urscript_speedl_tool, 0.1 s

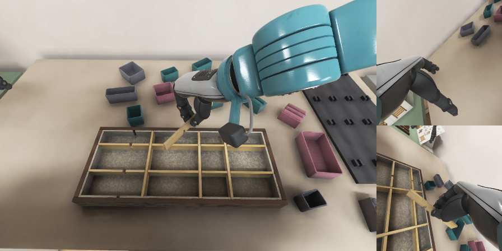R 5 286 228, -6 100 6, -74 -9 66, 0, tips 17 38 124, 21 51 126, 4 53 125. L -427 268 253, 0 100 0, 0 0 -100, 96, tips 15 12 123, 21 -106 124, 4 -106 125. Base. Head 0 54. Camera 394, 0 81 59, 100 0 0

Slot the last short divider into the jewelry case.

speedl(in_tool([0.150, 0.088, 0.006, -0.06, 0.11, -0.82]), a=5) # right
rq_move(255) # right
set_thumb([0.000, 0.000, 0.000]) # right
set_index([0.000, 0.000, 0.000]) # right
set_middle([0.000, 0.000, 0.000]) # right
speedl(in_tool([0.000, 0.000, 0.000, 0.00, 0.00, 0.00]), a=5) # left
rq_move(0) # left
set_thumb([0.000, 0.000, 0.000]) # left
set_index([0.000, 0.000, 0.000]) # left
set_middle([0.000, 0.000, 0.000]) # left
set_base([0.000, 0.000, 0.00])
set_head([0.00, 0.00])
